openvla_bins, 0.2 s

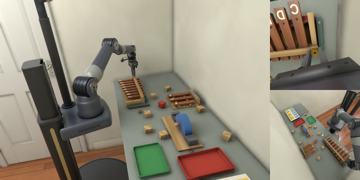R -12 -141 1713, 9 89 45, -32 -40 86, 26. Base. Camera 737, -9 -89 -45

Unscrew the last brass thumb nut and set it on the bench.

128 128 128 122 56 93 47 128 128 128
